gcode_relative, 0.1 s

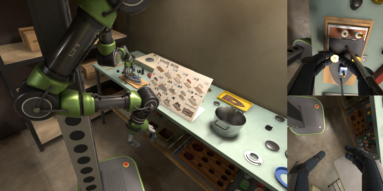R 161 -217 152, 31 1 -95, 95 4 31, 49, tips 0 -34 146, 12 32 147, -12 32 147. L 286 551 54, -2 -1 -100, 91 42 -2, 12, tips 0 17 144, 12 -12 146, -12 -13 146. Base. Camera -29 -694 775, 28 76 -59, 95 -31 4

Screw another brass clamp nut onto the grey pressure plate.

T1 G91 G1 X0.0 Y0.0 Z0.0 A0.0 B0.0 C0.0 S49.5
T2 G91 G1 X0.0 Y0.0 Z0.0 A0.2 B-0.1 C-11.2 S0.0
